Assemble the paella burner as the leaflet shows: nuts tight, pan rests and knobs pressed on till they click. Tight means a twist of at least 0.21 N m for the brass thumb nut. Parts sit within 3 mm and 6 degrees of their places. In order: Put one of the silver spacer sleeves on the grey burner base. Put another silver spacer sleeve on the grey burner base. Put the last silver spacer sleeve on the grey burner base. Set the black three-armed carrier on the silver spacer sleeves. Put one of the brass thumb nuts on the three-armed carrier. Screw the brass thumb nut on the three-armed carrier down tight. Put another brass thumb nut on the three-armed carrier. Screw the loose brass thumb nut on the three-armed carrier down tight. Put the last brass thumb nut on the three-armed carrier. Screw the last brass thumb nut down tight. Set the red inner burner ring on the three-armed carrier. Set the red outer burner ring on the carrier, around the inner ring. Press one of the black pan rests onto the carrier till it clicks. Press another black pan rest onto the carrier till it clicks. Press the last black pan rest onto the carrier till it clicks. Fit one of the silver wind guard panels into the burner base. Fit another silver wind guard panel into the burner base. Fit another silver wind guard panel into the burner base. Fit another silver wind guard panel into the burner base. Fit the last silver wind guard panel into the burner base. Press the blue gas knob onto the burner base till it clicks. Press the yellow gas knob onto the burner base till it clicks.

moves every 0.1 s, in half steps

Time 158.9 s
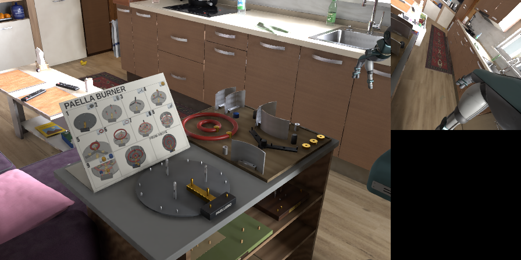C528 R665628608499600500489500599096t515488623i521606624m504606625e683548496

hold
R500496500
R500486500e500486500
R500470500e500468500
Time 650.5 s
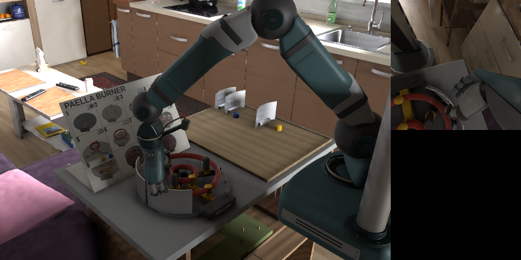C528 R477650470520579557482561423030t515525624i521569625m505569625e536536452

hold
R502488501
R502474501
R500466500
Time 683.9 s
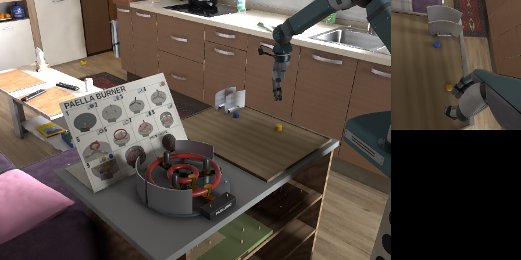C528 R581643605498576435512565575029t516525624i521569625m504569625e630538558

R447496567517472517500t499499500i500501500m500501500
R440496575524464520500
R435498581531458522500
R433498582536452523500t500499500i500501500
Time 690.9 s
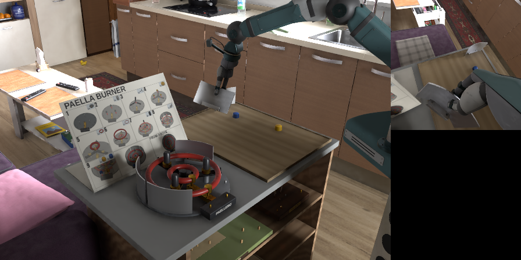C528 R520634586464580452523558578000t515537624i522550625m503551625e608548546

R513498390480558482500
R521498389483558480500
R525498391489556478500
R525498391492554479500
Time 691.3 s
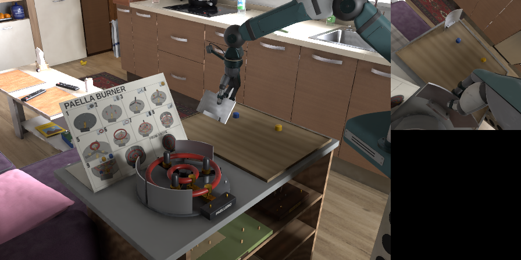C528 R523634563456580459559560554000t515537624i522550625m503551625e608543536

R525498391495550476500
R525496391500544476500
R524498392503538476500
R524498392505534479500
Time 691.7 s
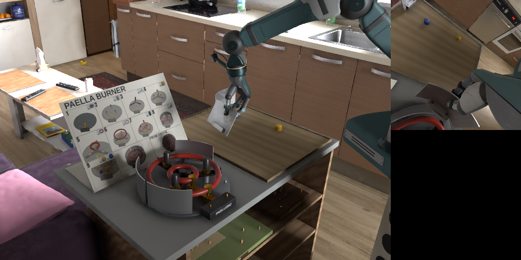C528 R528634541458587474582549529000t515537624i522550625m503551625e608540525

R523504395509530481500
R522514400510524483500
R517538421508520484500
R513558449508518487500
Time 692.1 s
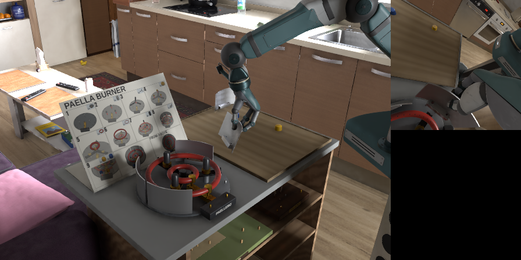C528 R533638520465593487592536515000t515537624i522550625m503551625e606541515

R505566479505512494500
R502562496
R502552503
R502542503500500500500
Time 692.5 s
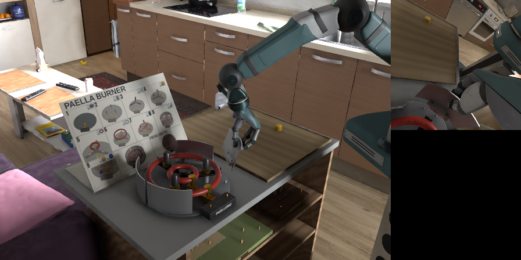C528 R533651517468594491594533511000t515537624i522550625m503551625e601547514

R501522502
hold
R500498500
hold
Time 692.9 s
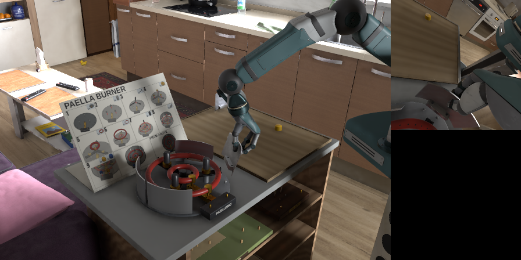C528 R533654518468594491594533511000t515537624i522550625m503551625e600548514

R500502500
R497514500500496503500
R494526499497492507500i498489495m501493497
R490534497497492507500
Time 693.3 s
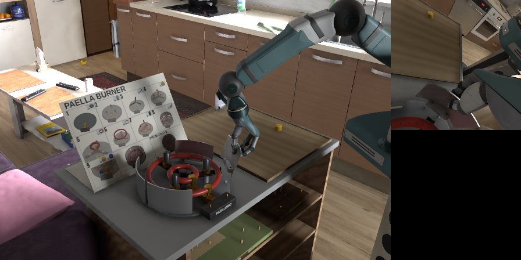C528 R533657517466594490593535513000t515537624i521550625m503550625e599549514

R490534497499494506500
R490526497500496503500
R489516498
R493508497
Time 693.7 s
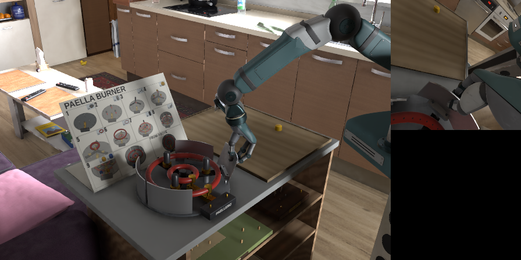C528 R531662517464593488592537515000t515537624i520550625m503550625e596553514

hold
hold
hold
R501500502
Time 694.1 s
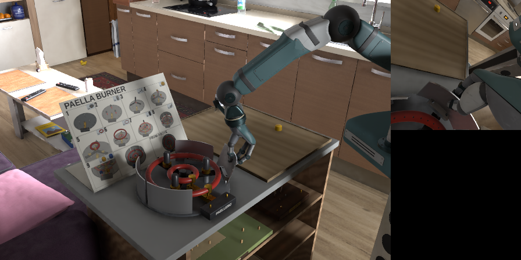C528 R530663516464593488592537515000t515537624i520550625m503550625e596553513

R501504502
R500506500
R500506500
R500506500
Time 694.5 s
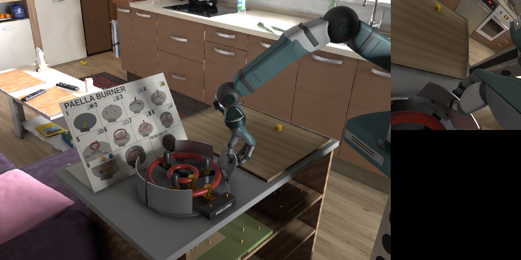C528 R530664517464593488592537515000t515537624i520550625m503550625e596554514

R500508500
hold
R494504499
R490504497
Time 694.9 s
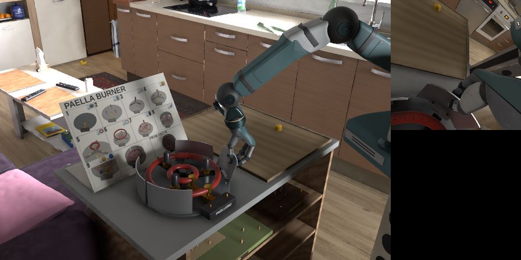C528 R530664517464593488591537515000t515537624i520549625m503550625e595554514

R490504497
R490502497t501517494i500490496m501494497
R492498499
R492498499500498500500
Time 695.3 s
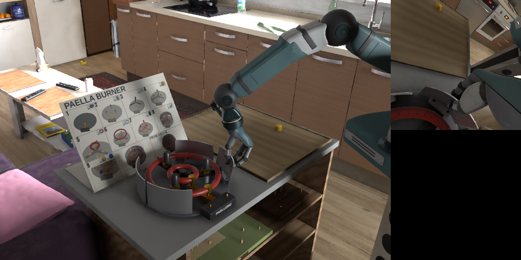C528 R528665516465593488592537516000t515537624i521549625m504550625e594556513

R490500500
R492500499
hold
hold
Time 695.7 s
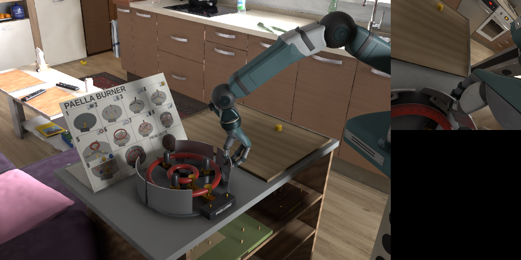C528 R527665516465593487592537516000t515536624i521550625m504550625e594557513

hold
Rt500509497i499495498m501497498
Rt501500500i500499500m500499500
Rt500498500i500502500m500502500
Rt500496500i500505500m499504500
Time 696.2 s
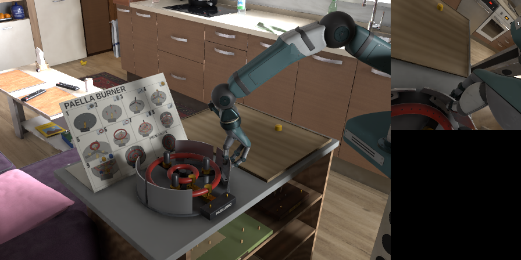C528 R526665516465593487592537516002t515534625i521551626m504551625e594557513

Rt500491500i500513500m500513500
Rt500485499i501523498m500517500
Rt500489499i500518499
Rt500496500i500508499
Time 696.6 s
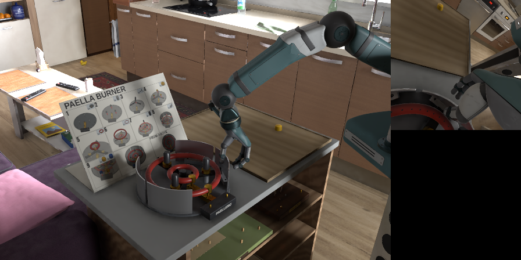C528 R526665516465593487591537516033t515521624i521570625m504568625e594557513

Rt500503500
Ri500498500
hold
hold
R500484500
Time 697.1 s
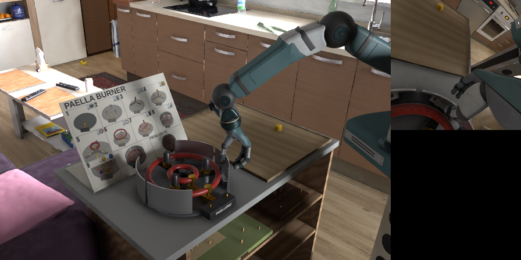C528 R526665516465593487591537516030t515524624i521569625m504569625e594557513

R500466500
R500454500
R500452500
R500454500
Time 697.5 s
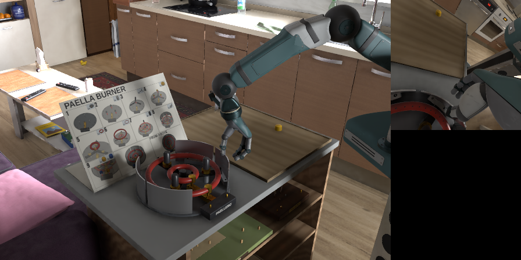C528 R526655516465593487591537516030t515524624i521569625m504569625e596553513

R500460500
R503476500
hold
R500500500
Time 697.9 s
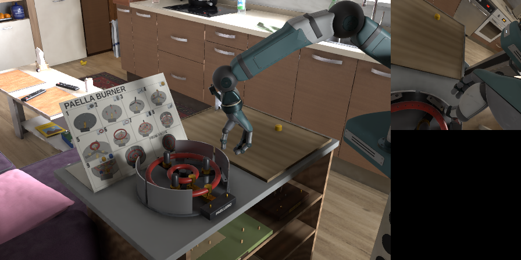C528 R527651516465593487591537516030t515524624i521569625m504569625e598550513

hold
R500496500
R500476503
R500456510
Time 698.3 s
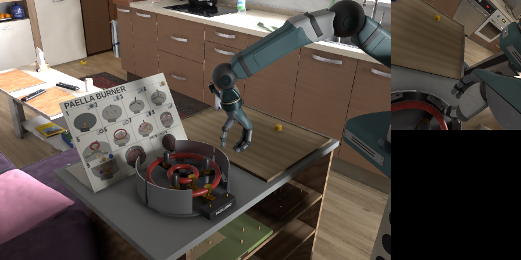C528 R526648516465593487591537516030t515524624i521569625m504569625e599550513

R496456540496498505500
R492468572494492509500
R490484596492486513500
R487494605493480515500i500501500
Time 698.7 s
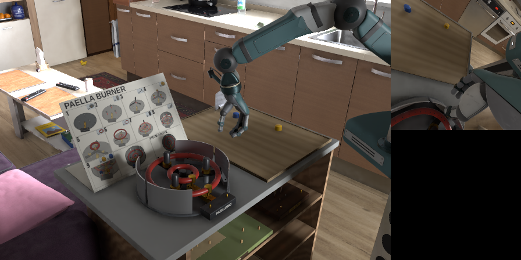C528 R524642532459589481587544521030t515524624i521569625m504569625e602546520

R488500607494474519500
R488500607495470521500
R486500608499466523500
R486500608502460523500
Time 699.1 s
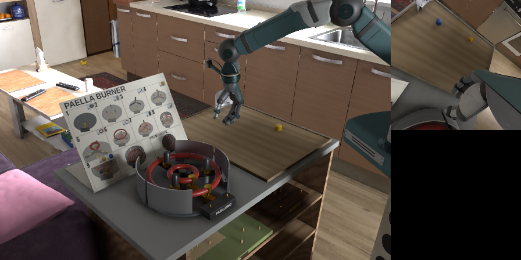C528 R521642554453582468573556539030t515524624i521569625m504569625e604546531

R485502606506456523500
R486500608508452521500t500499500m500501500
R486500608512450521500
R487500610517448520500
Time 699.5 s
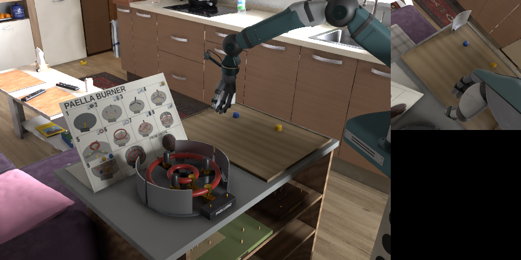C528 R518642576455578457546562564031t515524624i521569625m504570625e605549541

R492498609521446519500
R499498609526444519500i500501500
R508498607528444515500
R515498607531444512500
